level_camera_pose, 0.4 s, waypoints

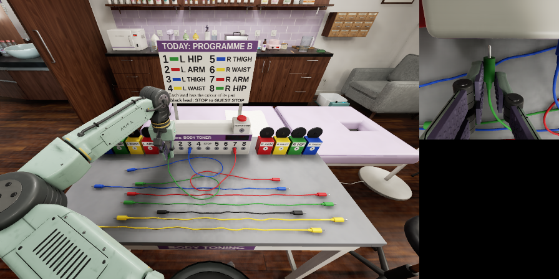R -170 452 464, 0 100 2, 100 0 0, 12. Base. Head 0 39. Camera 512, 0 63 78, 100 0 0
R458613366500600502600500500012 B500500500 E500500

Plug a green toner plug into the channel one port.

R458614367500600503600500500000
